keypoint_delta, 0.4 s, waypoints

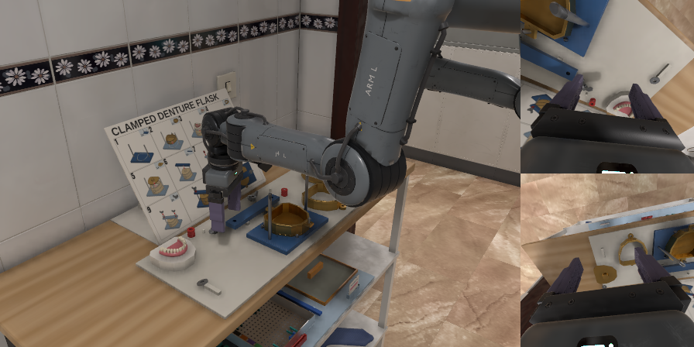R 282 438 1108, 0 100 0, -62 0 -78, 94. L -78 532 876, 0 100 0, -32 0 -95, 84. Base. Camera 633, 0 44 90, 100 1 0

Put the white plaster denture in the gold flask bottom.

R500500500 L395520474468500516529501485 B500500500
